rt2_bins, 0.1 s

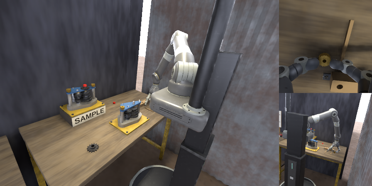R 442 -378 22, 0 0 -100, -10 99 0, 21, tips 0 -26 158, 30 114 166, 0 19 160, -30 113 166. Base. Camera -159 665 589, 56 -74 -37, -77 -63 9

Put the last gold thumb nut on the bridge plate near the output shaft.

0 128 128 128 128 128 128 244 128 128 128 128 126 129 128 128 128 128 126 130 128 128 128
